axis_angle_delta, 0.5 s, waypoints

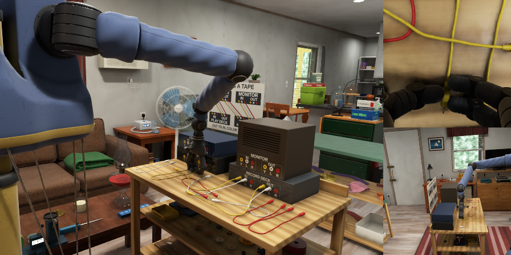R 800 -123 803, 3 6 -100, 29 96 6, 4, tips 0 -16 158, 15 10 160, -15 11 160. Base. Camera -413 -1041 1319, 77 61 -18, 62 -78 3

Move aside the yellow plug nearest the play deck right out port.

position: -0.2 2.5 2.0; rotation: -0.09 0.04 1.00 6.8; gripper: 0.0; thumb: 0.0 0.3 -0.2; index: 0.0 -0.3 -0.1; middle: 0.0 -0.3 -0.2
base: 0.0 0.0 0.0
